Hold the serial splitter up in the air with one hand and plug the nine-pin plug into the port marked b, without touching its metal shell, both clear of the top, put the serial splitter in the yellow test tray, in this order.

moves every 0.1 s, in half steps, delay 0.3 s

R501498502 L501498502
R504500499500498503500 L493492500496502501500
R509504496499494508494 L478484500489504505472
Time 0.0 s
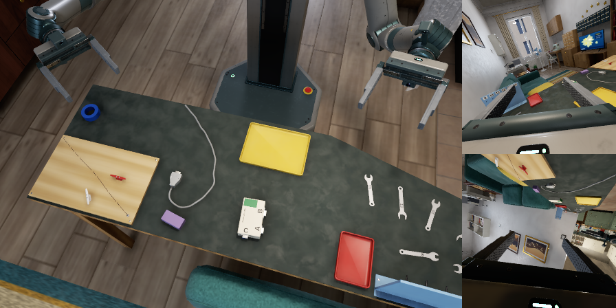C563 R402666386565509425575505566128e379684516 L582668356444507417419518556128e623718476

R519510489497488517500 L454468498475510510500
R527516483497482527493 L429450493463514516490
R536522478494474536500 L411434491453514523500
R544528472494468543494 L403424490446512531500
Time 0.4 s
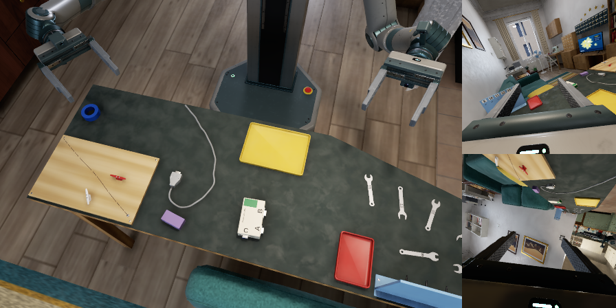C563 R403666386566511426574507567122e379684515 L579666356442503418420519557100e622719476

R547532470492466547500 L407424489445506533500
R549534468491464550495 L419432486452498536500e349528469
R547534470491464550500 L435448480464490535500e331520474
R544534469492464552494 L443464474475486534500
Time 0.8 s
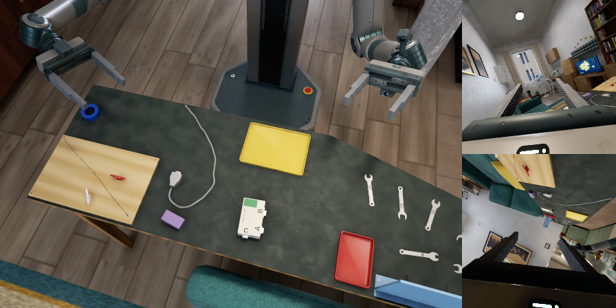C563 R410671381574524437558525578110e378681504 L563654354438471427422525557090e610723473

R543534467492466552500 L449484465486482529500
R543534467492466552494 L450502457498480526500e362490494
R543534467494464551500 L452520448509478520500e411490499
R542532466493464549500 L450534442519478516500e454492498
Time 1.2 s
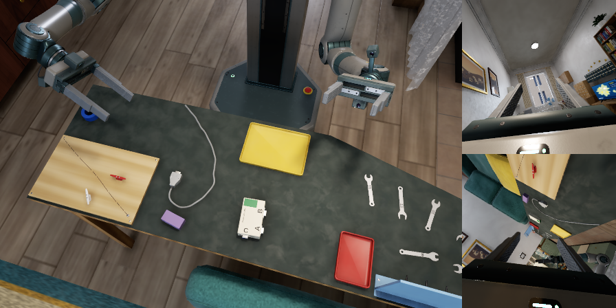C563 R418678375576545453528544585099e377677488 L550646350452443433414518547090e581727468

R533524474493472539500 L461532454519484509500e497498495
R520512486 L478520476e535504490
R506502498500496510500 Le564508487
R501498502500500503500 Le571508487
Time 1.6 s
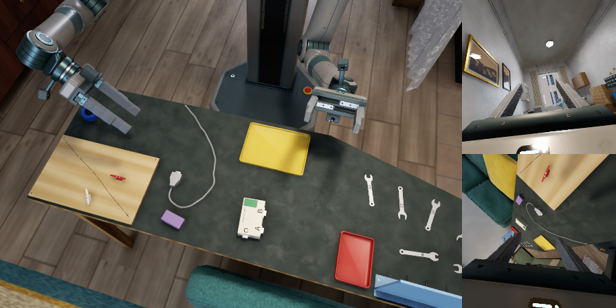C563 R425684369568565466493551585093e379671472 L541650340468442425407505535090e562725467

L502500503500500500500e563504485
L503500500e551502486
R503498500500500500494 Le540500487
R511506495498492511500 L488514486510496500500
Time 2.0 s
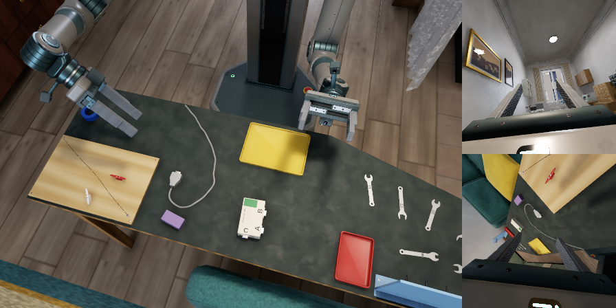C563 R427686367565569468486552584093e381670468 L539651338471444422406503533090e573727466

R523518481495480528493 L465538464523492501500e577490449
R534526469493470542500 L446564447534488500500e584482422
R540530463493466549494 L435584443544488496500e562478410
R535532463492464552500 L433596449550488492500
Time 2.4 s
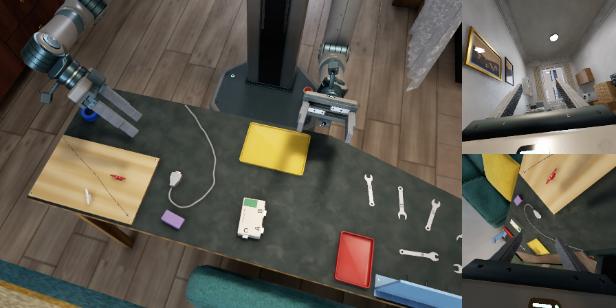C563 R427687367563571469482552584081e381669468 L537653337472447420405502532090e580727463

R536530465492464552495 L433598459555492488500
R534528464491464550500 L434598468557496487500
R535528463491464550494 L436598479557498484500
R534528462491464550500 L442596490559500483500
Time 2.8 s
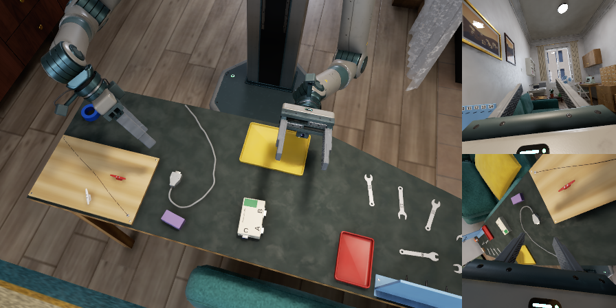C563 R434693360546586477450546574071e386665455 L526668326478471407403496524090e590724450

R535526459491464550494 L445590502561500482500
R533526460491466550500 L453582513562500484500e448478446
R531526461490466548500 L460574526562500484500e440480452
R528532466493470542500 L470570531557502484500e441480461
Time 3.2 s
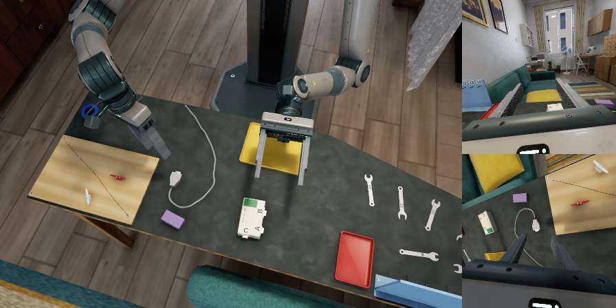C563 R440698353522596480423529557058e394660442 L514686322479507402402497521090e588720437

R521542471494476533500 L476566529550502487500
R514548478494484523500 L484562519538500491500
R507550485496490512497 L490556507527500493500
R503544493497496507500 L493546497
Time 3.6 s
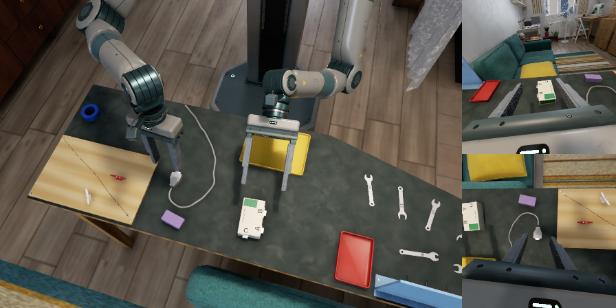C563 R445704346498597478408507538059e403657433 L507700326481543412402499521090e579716429

R502532496 L495536493508500497500
R502520499 L498522494
hold
hold
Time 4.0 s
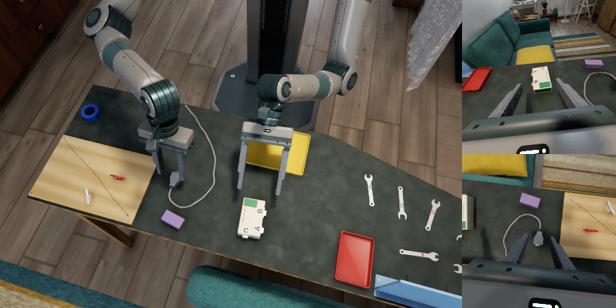C563 R446713343491597476406500533056e407660430 L505710327483557419402500521090e575715426

R501498502 L501498502
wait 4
R502496503 L502496503
hold
hold
R501496502
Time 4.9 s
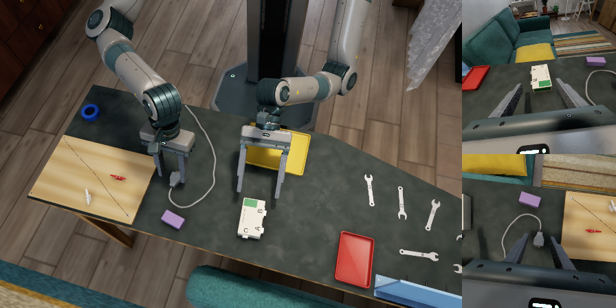C563 R446715343491597475406500533056e408661431 L505712326484558420402500520090e574715426

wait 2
R500504503 L497504500
R498510501 L493510497498500501500
R497522500502498499500 L491522494
R497528500 L490530492
